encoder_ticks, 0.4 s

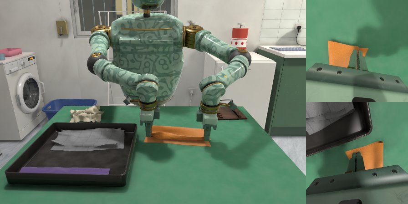R joints 83 -5 -87 53 115 -107 5, 521 43 26, -14 0 -99, -99 6 14, 2. L joints 83 40 -86 78 116 -105 -22, 540 270 27, -14 1 -99, 99 -6 -14, 4. Torso joints 281. Base. Camera 1358 122 479, -93 -7 -36, -7 100 -1
2995,1990,1057,2648,3356,836,2103,2,2988,2506,1073,2935,3373,849,1794,4,281,0,0,2048

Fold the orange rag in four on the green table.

2994,1996,1052,2663,3327,854,2105,20,2982,2503,1079,2930,3355,863,1785,19,281,0,0,2048
